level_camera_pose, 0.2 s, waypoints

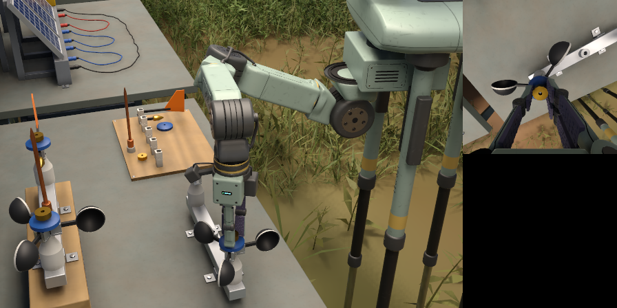R -5 706 899, -1 100 0, 20 0 98, 24. Base. Camera 859, 0 51 86, 100 1 0
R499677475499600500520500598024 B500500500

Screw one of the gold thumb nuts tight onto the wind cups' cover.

R499677475500600501567500574020
